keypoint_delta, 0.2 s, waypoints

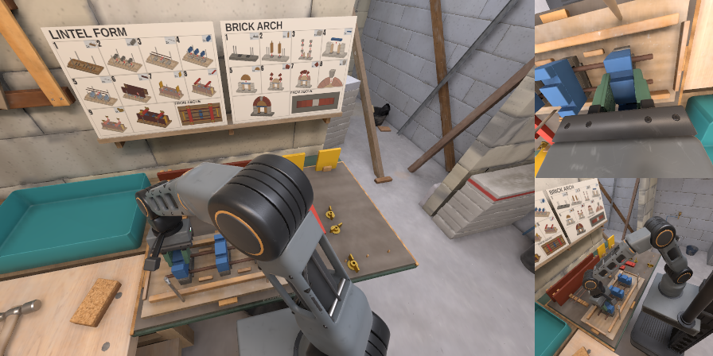R -237 561 275, 6 96 -26, -98 0 -22, 30. Base. Head -12 44. Camera 677, 0 69 72, 100 0 0

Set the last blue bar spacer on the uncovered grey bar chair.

R501508500471500493529500506
